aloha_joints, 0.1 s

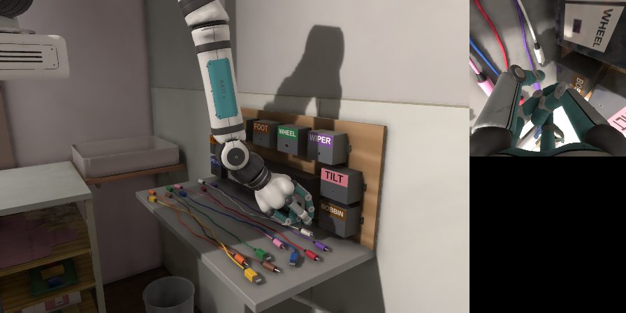R joints 27 77 94 -8 -36 45, 633 -266 63, 66 -24 -71, 24 -82 51, 18, tips 0 -21 146, -20 6 99, 9 13 147, -8 11 147, 9 3 130. Torso joints 970. Base. Camera 85 -833 415, 51 83 -24, 85 -53 -2
[0.467, 1.351, 1.634, -0.134, -0.626, 0.788, 0.11, 0.000, -0.021, 0.146, -0.020, 0.006, 0.099, 0.009, 0.013, 0.147, -0.008, 0.011, 0.147, 0.009, 0.003, 0.130, 0.970, 0.000, 0.000, 0.000]

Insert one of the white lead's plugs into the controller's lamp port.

[0.463, 1.366, 1.612, -0.130, -0.619, 0.788, 0.11, 0.000, -0.021, 0.146, -0.020, 0.006, 0.099, 0.009, 0.013, 0.147, -0.008, 0.011, 0.147, 0.008, 0.003, 0.130, 0.970, 0.000, 0.000, 0.000]
